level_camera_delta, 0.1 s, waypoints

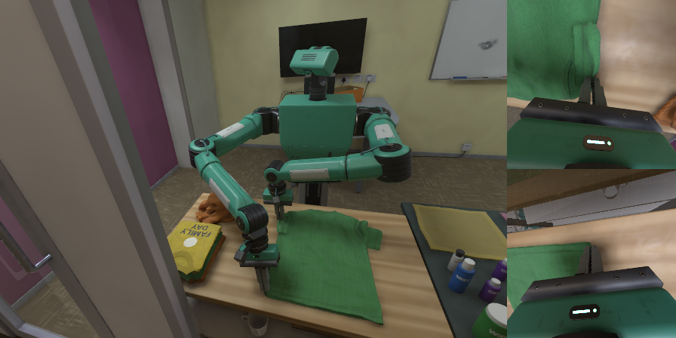R -13 634 448, 11 93 -35, -96 19 21, 3. L 63 640 760, 6 100 -2, -96 7 29, 5. Base. Camera 1458, -3 48 88, 100 7 0

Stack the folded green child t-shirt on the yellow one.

R511489498503504513502 L512477496500500501502 B500500500
